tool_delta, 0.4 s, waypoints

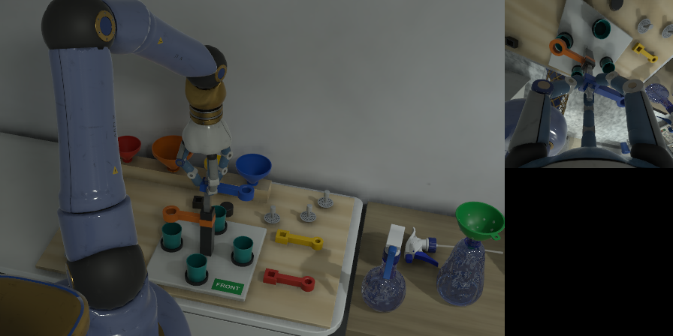R -38 934 1136, 3 100 -2, 97 -4 -25, 23, tips 0 -18 144, 19 10 146, -18 10 146. Base. Camera 1140, 3 62 78, 100 -5 0

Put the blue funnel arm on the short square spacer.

R501498549500500500485t500511495i479492488m521491489 B500500500
